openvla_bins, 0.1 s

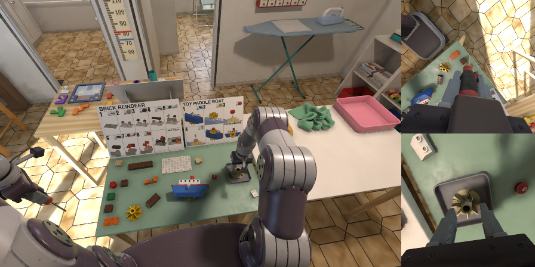R 193 174 946, 0 63 77, -100 7 -6, 46. L -500 193 577, 1 63 78, -77 -50 41, 30. Base. Camera 900, 0 -64 -77

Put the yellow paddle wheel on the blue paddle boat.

113 127 118 128 128 128 124 128 128 127 128 128 128 56 128 128 128
